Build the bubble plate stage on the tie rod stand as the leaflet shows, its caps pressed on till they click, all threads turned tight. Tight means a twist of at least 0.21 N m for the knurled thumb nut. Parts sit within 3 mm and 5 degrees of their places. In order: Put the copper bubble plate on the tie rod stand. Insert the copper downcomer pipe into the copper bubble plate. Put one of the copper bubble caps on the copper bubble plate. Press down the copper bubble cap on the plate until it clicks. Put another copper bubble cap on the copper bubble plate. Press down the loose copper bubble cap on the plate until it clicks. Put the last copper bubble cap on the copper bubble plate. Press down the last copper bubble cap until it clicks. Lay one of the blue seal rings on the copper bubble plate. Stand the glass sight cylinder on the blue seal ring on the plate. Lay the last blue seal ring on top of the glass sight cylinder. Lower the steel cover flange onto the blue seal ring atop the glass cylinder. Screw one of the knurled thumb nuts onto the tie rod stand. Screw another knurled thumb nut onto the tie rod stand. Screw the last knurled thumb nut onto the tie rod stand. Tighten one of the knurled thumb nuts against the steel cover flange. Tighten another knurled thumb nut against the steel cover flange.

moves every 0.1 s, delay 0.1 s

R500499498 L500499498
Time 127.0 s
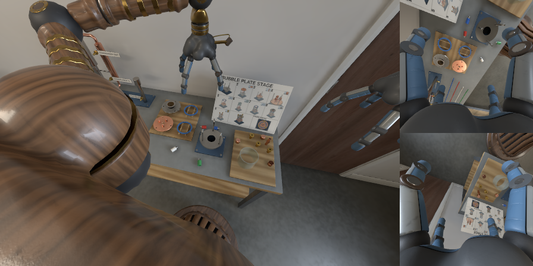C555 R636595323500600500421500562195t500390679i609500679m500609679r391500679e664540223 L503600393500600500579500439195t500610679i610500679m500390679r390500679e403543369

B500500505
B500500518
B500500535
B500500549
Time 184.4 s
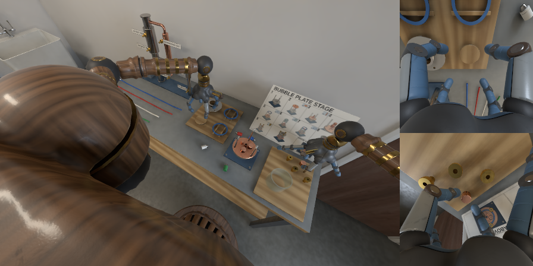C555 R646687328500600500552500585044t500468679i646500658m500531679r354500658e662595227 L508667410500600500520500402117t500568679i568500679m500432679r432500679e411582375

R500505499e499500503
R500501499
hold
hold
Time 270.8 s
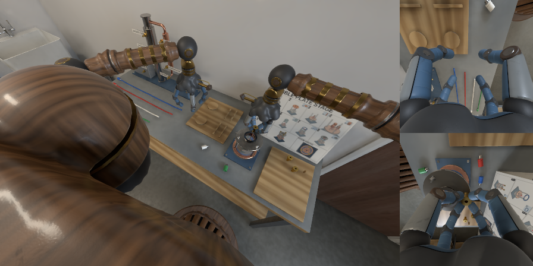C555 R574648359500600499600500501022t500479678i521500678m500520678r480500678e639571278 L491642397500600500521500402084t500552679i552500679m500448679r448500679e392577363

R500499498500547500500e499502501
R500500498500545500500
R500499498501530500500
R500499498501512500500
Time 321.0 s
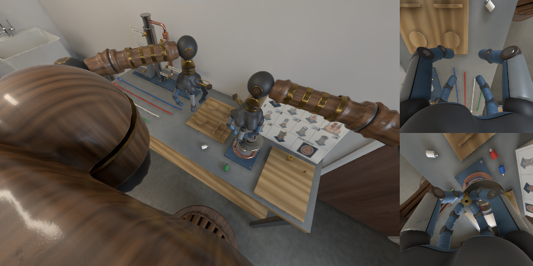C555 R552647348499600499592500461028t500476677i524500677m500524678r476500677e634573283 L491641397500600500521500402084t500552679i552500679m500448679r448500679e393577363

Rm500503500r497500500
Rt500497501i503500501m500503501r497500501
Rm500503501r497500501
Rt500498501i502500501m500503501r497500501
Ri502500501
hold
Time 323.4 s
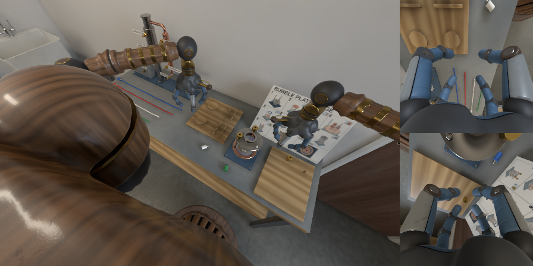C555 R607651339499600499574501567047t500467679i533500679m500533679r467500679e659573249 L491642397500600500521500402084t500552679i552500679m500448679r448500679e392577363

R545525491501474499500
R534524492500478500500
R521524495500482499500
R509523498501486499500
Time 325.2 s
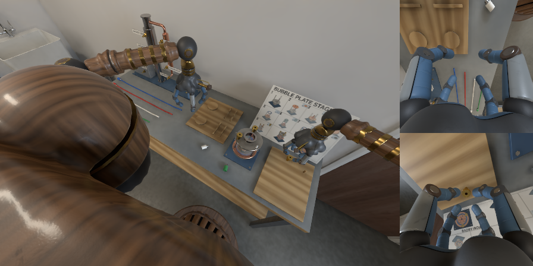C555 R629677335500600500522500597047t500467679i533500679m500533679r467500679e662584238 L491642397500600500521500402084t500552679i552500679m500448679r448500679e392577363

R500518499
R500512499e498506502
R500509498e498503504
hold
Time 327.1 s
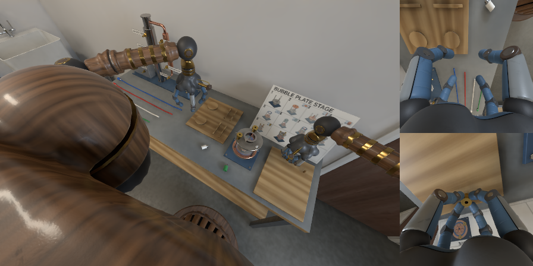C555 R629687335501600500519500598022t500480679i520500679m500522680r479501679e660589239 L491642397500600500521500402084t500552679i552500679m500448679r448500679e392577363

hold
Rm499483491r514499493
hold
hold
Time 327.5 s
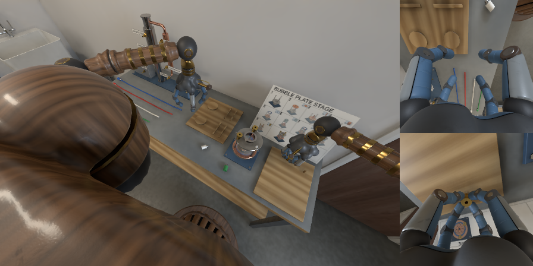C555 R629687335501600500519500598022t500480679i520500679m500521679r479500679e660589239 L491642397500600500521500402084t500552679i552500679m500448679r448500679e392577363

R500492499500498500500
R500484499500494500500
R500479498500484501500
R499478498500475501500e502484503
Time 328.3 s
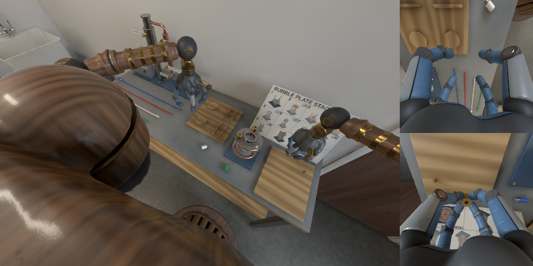C555 R626674335500600500466500594022t500480679i520500679m500521679r479500679e662580240 L491642397500600500521500402084t500552679i552500679m500448679r448500679e392577363

R482485498500469500500e498490508
R482485498500469500500e498489508
R481485498500469500500e497489510
R481485499500469500500e497492509
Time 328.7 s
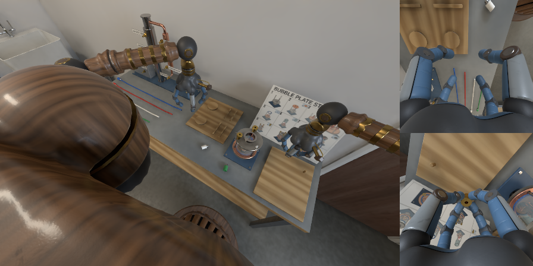C555 R618667335500600500426500567022t500480679i520500679m500521679r479500679e661574242 L491642397500600500521500402084t500552679i552500679m500448679r448500679e392577363

R482485499500469501500e497493508
R482485498500469501500e496491510
R481485498500469500500e495490512
R481485498500470500500e496491510
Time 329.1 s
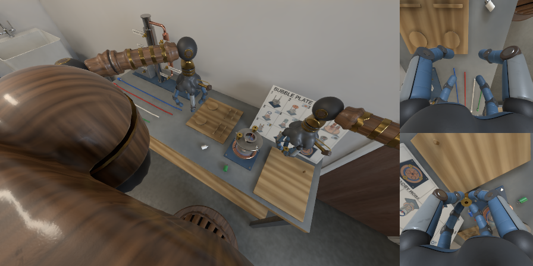C555 R609660335500600500402500519022t500480679i520500679m500521679r479500679e660569247 L491642397500600500521500402084t500552679i552500679m500448679r448500679e392578363

R482485499500470500500e496491510
R481485498500469500500e496493509
R481484498500469500500e496493509
R481485498500469501500e495493511 Le502499502
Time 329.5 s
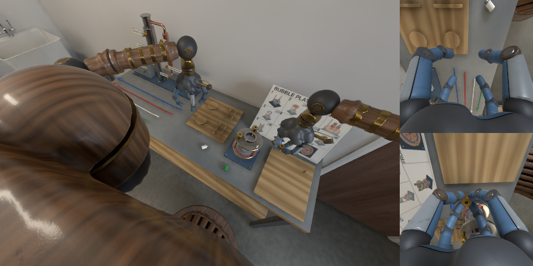C555 R601654335500600500403500478022t500480679i520500679m500521679r479500679e659565249 L491642397500600500521500402084t500552679i552500679m500448679r448500679e392577363

R482486499500469501500e494492511
R482486499500469500500
R482484499500469500500
R481485498500469500500
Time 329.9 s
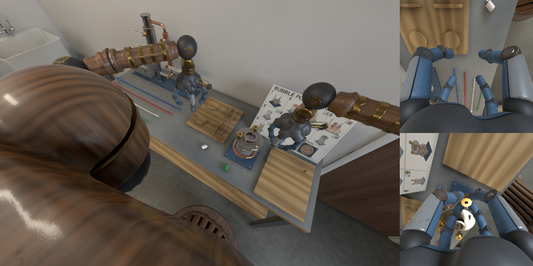C555 R593647335500600500424500435022t500480679i520500679m500521679r479500679e657560253 L491641397500600500521500402084t500552679i552500679m500448679r448500679e392576363

R481485498500469500500e493493512
R481485498500469500500e492492513
R482485498500469500500e494494510
R482485498500469501500e492495512
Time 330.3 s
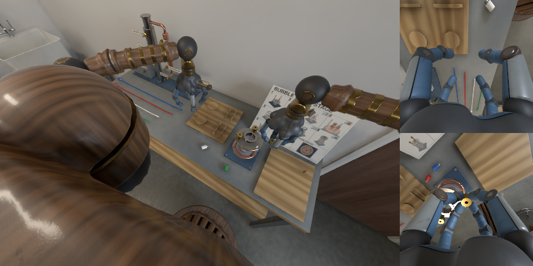C555 R585642335500600500464500407022t500480679i520500679m500521679r479500679e654558258 L491642397500600500521500402084t500552679i552500679m500448679r448500679e392577363

R482485498500469501500e492496512
R482486498500470500500i485500492m500483491r514501492e492497512
R482488498500470500500e492496511
R484491499500469500500e493498510
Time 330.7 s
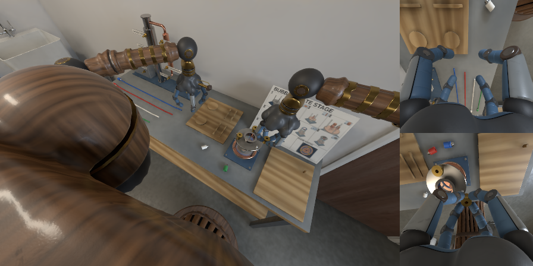C555 R575635335500600500517500401022t500480679i520500679m501521679r479501678e650554263 L491642397500600500521500402084t500552679i552500679m500448679r448500679e392577363

R490500499500470500500e495504508
R495509498500472501500e498511505
R499513498500478501500e500511502
R500512498500485500500
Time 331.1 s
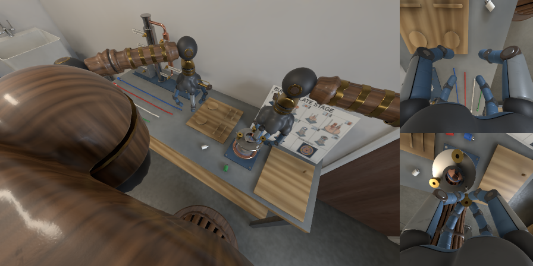C555 R572637335500600499553500415022t500480679i520500679m501521679r479501678e650557265 L491642397500600500521500402084t500552679i552500679m500448679r448500679e393577363

R500511498501493500500
R500510499501498500500
R500506498i485501492r514499493
hold
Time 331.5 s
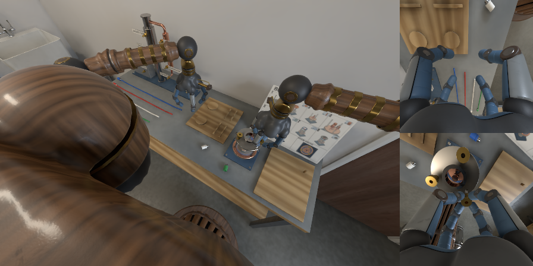C555 R572642335500600500561500421022t500480679i520500679m501521679r479501678e649560266 L491642397500600500521500402084t500552679i552500679m500448679r448500679e392577363

hold
hold
hold
R501502499
R501505499
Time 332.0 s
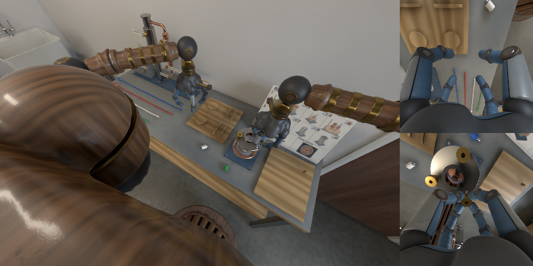C555 R572643335500600500561500421022t500480679i520500679m500521679r479501678e649560266 L491642397500600500521500402084t500552679i552500679m500448679r448500679e392577363

R501507499
R500507499
R500508498
R500508498
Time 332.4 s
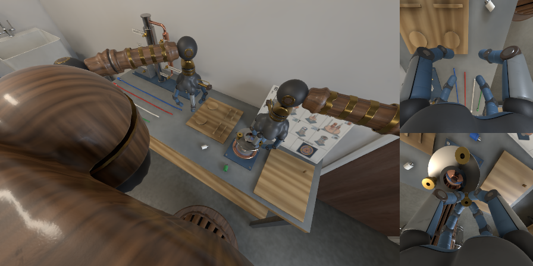C555 R572646335500600500561500421022t500480679i520500679m500521679r479501678e649562266 L491642397500600500521500402084t500552679i552500679m500448679r448500679e392577363

hold
R500501498
hold
hold
R501500498500520500500e499500501
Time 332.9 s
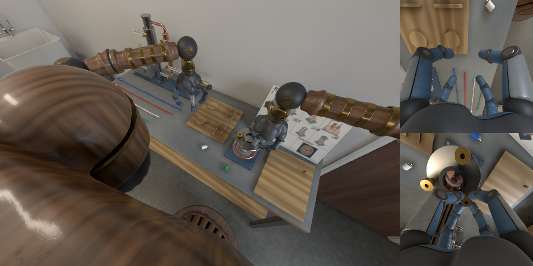C555 R572648335500600500561500421021t500480679i520500679m500521679r479500678e649563266 L491642397500600500521500402084t500552679i552500679m500448679r448500679e393577363

R501500498500540500500
R500500498500547500500e499502502
R500500498500547500500
R500500498500547500500e498503502
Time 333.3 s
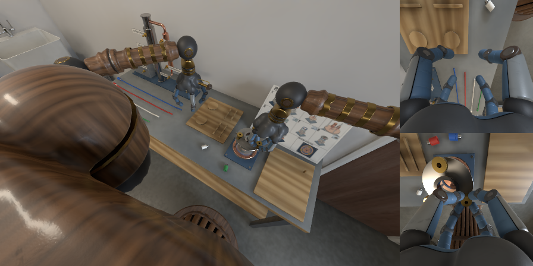C555 R572649335500600500508500400022t500480679i520500679m501521679r479501678e649565266 L491643397500600500521500402084t500552679i552500679m500448679r448500679e393578363

R500500498500547500500
R500500498500547500500e500503501
R500499498500547500500
R500499498500546500500e499502502
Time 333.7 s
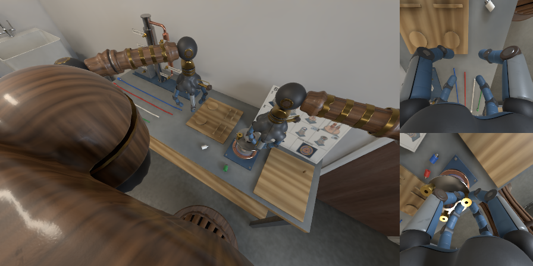C555 R573649335500600500440500420021t500480679i520500679m501521679r479501678e650565266 L491643397500600500521500402084t500552679i552500679m500448679r448500679e392577363

R500499498500546500500
R500499498500547500500e500502501
R500499499500547500500
R500499499500547500500e499501502
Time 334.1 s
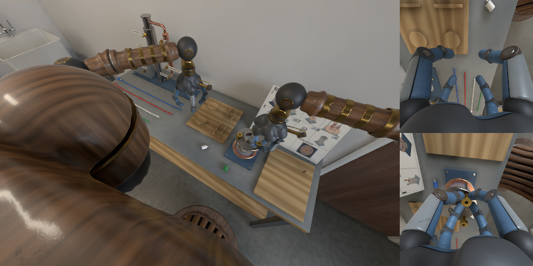C555 R572648335500600500401500489021t500480679i520500679m501521679r479501678e650566266 L491642397500600500521500402084t500552679i552500679m500448679r448500679e392577363

R500499499500547500500
R500499499500546500500e499502502
R500499499500546500500
R500499499500547500500
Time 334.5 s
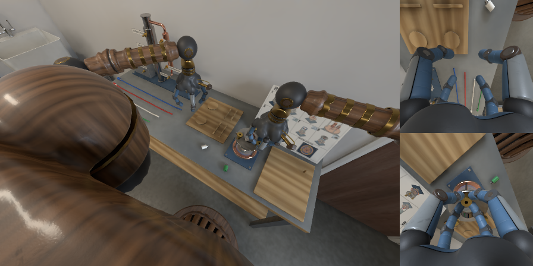C555 R572647335500600500418500557021t500480679i520500679m501521679r479501678e650566266 L491641397500600500521500402084t500552679i552500679m500448679r448500679e392577363

R500499499500547500500e500502501
R501499499501547500500t500512494m498483491r513499494
R500498499501547500500
R501498499500546500500e499504501
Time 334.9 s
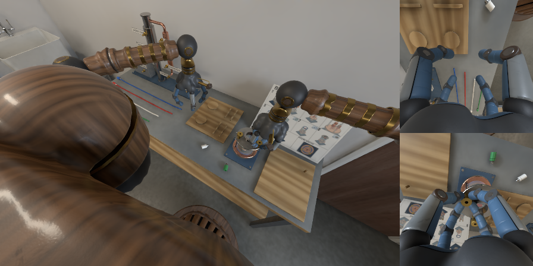C555 R572646335500600500477500597022t500480679i520500679m501521679r479501679e650567266 L491640397500600500521500402084t500552679i552500679m500448679r448500679e393576363

R501499499500546500500
R501499499500547500500e499503501
R501498499501547500500
R501498499501547500500e500501500
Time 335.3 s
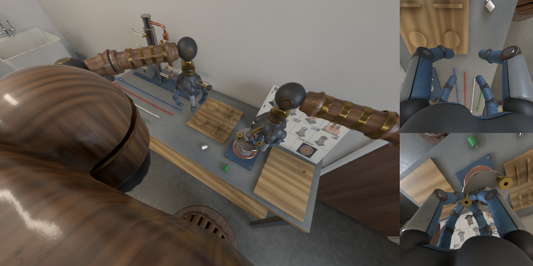C555 R572648335500600500546500589022t500480679i520500679m501521679r479500679e650570266 L491642397500600500521500402084t500552679i552500679m500448679r448500679e393577363

R501498499500547500500
R501498498500547500500
R501498498500547500500e500503500
R501498498500546500500
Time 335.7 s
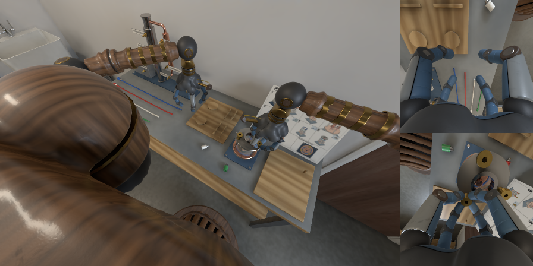C555 R572648335500600500594500535022t500480679i520500679m501521679r479500679e650571265 L491642397500600500521500402084t500552679i552500679m500448679r448500679e393577363

R501498498501546500500t500512493i485502492r513500493
R501498498501547499500e499503501
R501498498500546499500
R501498498500530500500
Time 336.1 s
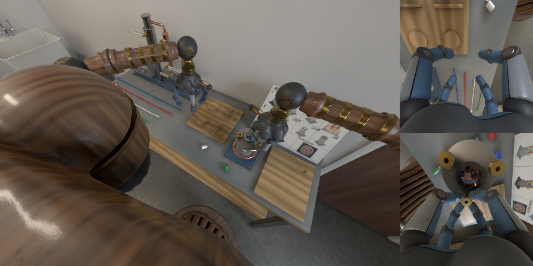C555 R572648335500600500594500465022t500480679i520500679m501521679r479500679e650573265 L491642397500600500521500402084t500552679i552500679m500448679r448500679e393577363

R501497498500511500500
hold
hold
Rt500507496i491501496m499490495r508500496
R501498498500497500500t500501499i498500499m500498499r501500499
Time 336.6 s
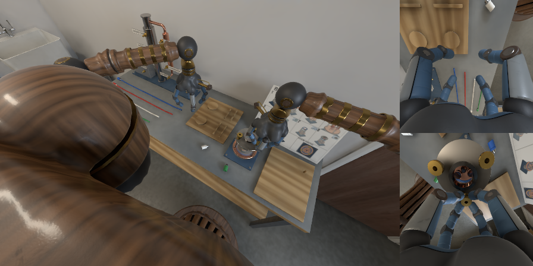C555 R572648335500600500590500456022t500480679i520500679m501521679r479500679e650574265 L491642397500600500521500402084t500552679i552500679m500448679r448500679e393577363

R501498498500492500500t500499500i501500500m500501500r499500500e499495502
R500498498500485500500t500499500i501500500m500502500r499500500
R500498498500472500500t500499500i502500500m500502500r498501500
R500498498500459500500t500498499i502500499m500503499e499496502
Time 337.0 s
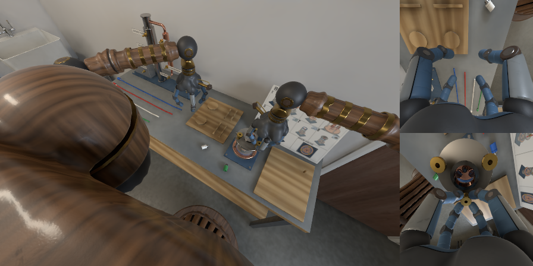C555 R572647335500600500596500473026t500477680i523500680m500523679r477500679e650572265 L491642397500600500521500402084t500552679i552500679m500448679r448500679e392577363

R500499498500454500500t500493499i507500499m500507500r493500500
R500499499500453500500i507500499r494500500e499495502
R500499499500453500500t500496500i505500500
R500500498500453500500m500502500e499498501
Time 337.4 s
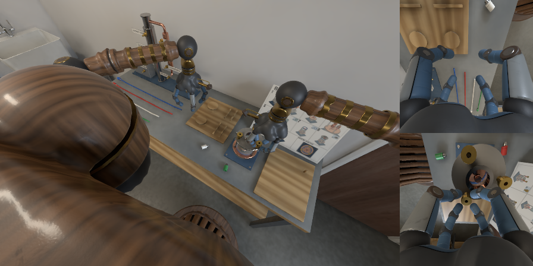C555 R572647335500600500594500533037t500471679i528500679m500528679r472500679e650570266 L491641397500600500521500402084t500552679i552500679m500448679r448500679e392576363

R500500498500453501500
R500499498500454501500e500498500
R500500499500454500500
R500498499500453500500e499496502
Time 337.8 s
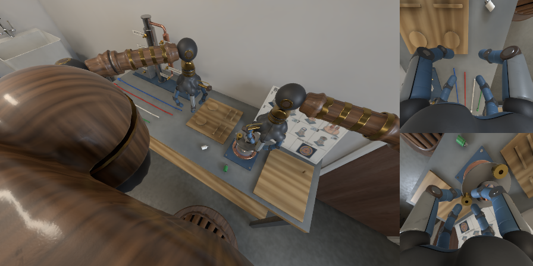C555 R572648335500600500541500591040t500470679i530500679m500530679r470500679e650570265 L491643397500600500521500402084t500552679i552500679m500448679r448500679e392578363

R500499498500453500500
R501499498500454500500e499495502
R501499499500454500500
R500498499501453500500e498497502
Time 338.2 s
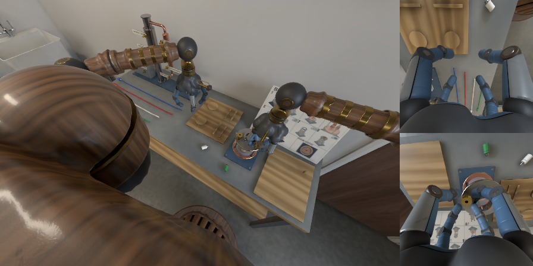C555 R573646335500600500470500595040t500470679i530500679m500530679r470500679e650566266 L491641397500600500521500402084t500552679i552500679m500448679r448500679e392576363

R500499499500453500500
R500500498500454500500
R500500498500454500500e499498502
R500499499500453500500
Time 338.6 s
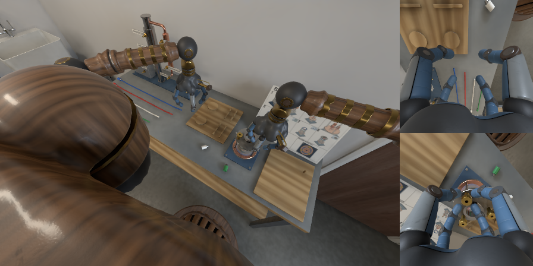C555 R572647335500600500415500552040t500470679i530500679m500530679r470500679e650566266 L491642397500600500521500402084t500552679i552500679m500448679r448500679e392577363

R500499499500453500500e499498502
R500499498500454500500
R500499498500454500500e500499501
R500499498501453500500
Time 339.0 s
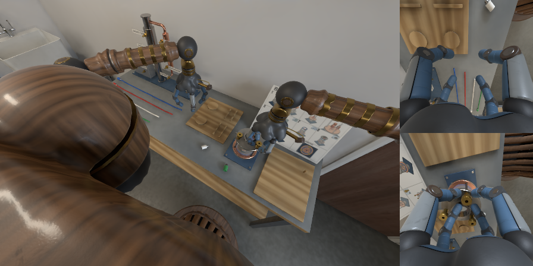C555 R572647335500600499402500482040t500470679i530500679m500530679r470500679e649565266 L491642397500600500521500402084t500552679i552500679m500448679r448500679e392577363

R501499498501453500500e499499501
R500499498500454500500
R500499499500454500500e499498502
R500499499500453500500 Le503504502
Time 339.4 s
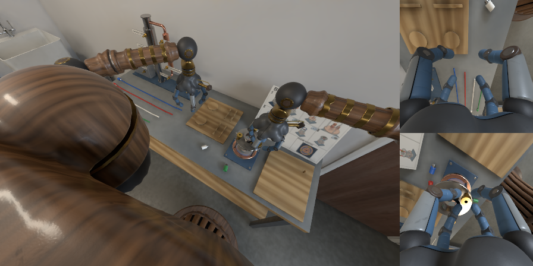C555 R572648335500600500438500422040t500470679i530500679m500530679r470500679e649565266 L491643397500600500521500402084t500552679i552500679m500448679r448500679e392577363

R500499499500453500500e500499501
R500499498500453500500
R501498498500454500500e500497500
R500500498500454500500
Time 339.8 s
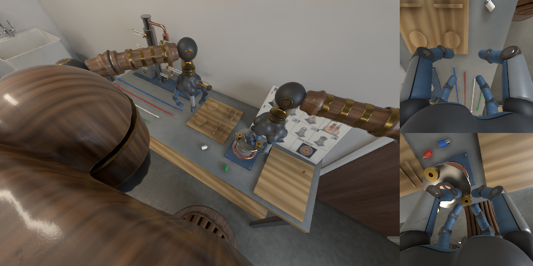C555 R572648335500600499506499400040t500470679i530500679m500530679r470500679e649565266 L491643397500600500521500402084t500552679i552500679m500448679r448500679e393578363

R500499499500453501500e499499501
R500499499500454501500
R501499499501470500500
R500499498501489500500
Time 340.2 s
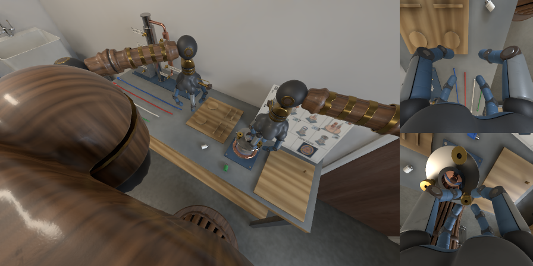C555 R572646335500600499563499423040t500470679i530500679m500530679r470500679e649562266 L491641397500600500521500402084t500552679i552500679m500448679r448500679e393577363

hold
hold
R500499499500501500500t500502500i498500500m500498500r502500500
R500499499500503500500t500507500i493500500m500492500r508500500
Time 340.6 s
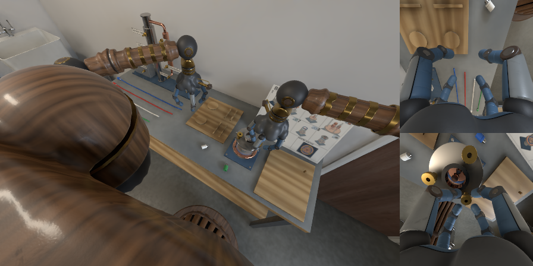C555 R572646335500600500571500429040t500470679i530500679m500530679r470500679e649563266 L491641397500600500521500402084t500552679i552500679m500448679r448500679e392577363

R500500499500508500500t500512500i488500500m500488500r512500500
R500500498500514500500t500503499i495500498m500494498r506500498e499499502
R500499498500527500500t500501499i498500499m500497499r502500499
R501500498500540500500t500504498i495500498m499495498r505500498e499501501
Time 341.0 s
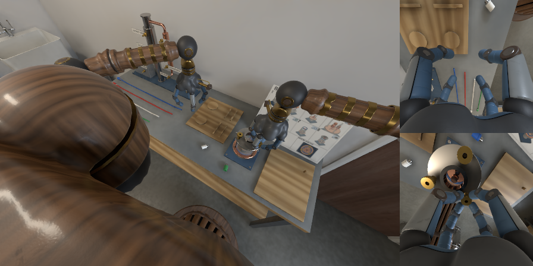C555 R572648335500600500557500418025t500477679i522500679m501522679r478500679e649565266 L491643397500600500521500402084t500552679i552500679m500448679r448500679e393578363

R501501498500546500500t500509497i489500496m499489495r511500495
R500499499500547500500t500512495i484501492m500484492r516500492e499503501
R500499499500547500500r516499492
R500499498500547500500i485500492e500502501
